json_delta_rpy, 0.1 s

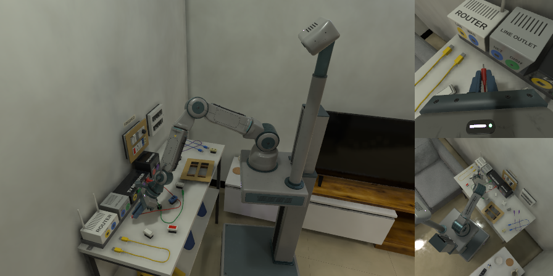R 661 309 53, 57 36 -74, 52 -85 -1, 11. Camera 262 1116 961, 7 -86 -51, -100 -9 1

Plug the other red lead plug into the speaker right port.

{"arm": {"position": {"x": -3.3, "y": -4.9, "z": 6.3}, "grip": 0.00}}
